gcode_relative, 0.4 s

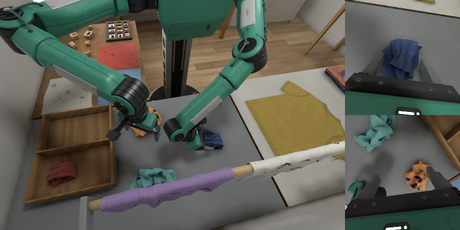R 561 -315 192, 0 0 -100, -57 -82 0, 107. L 587 -38 42, 7 76 -65, 99 -10 0, 84. Base. Camera 826 -283 719, -50 15 -85, 24 97 3

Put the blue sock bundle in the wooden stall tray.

T2 G91 G1 X0.5 Y-7.0 Z36.7 A-8.5 B0.9 C-1.1 S86.5
